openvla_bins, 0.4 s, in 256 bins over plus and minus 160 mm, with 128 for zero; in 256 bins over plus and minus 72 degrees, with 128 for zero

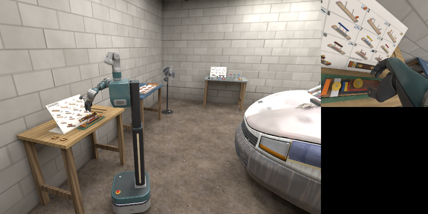R -739 34 1769, 1 94 33, -71 -23 66, 34, tips 15 22 124, 24 71 125, 7 71 125, -10 40 66, -22 39 60. Base. Camera 768, 0 -94 -33

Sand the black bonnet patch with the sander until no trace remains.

129 127 130 128 128 128 92 128 128 128 128 128 128 128 128 128 128 128 128 128 128 128 117 102 128
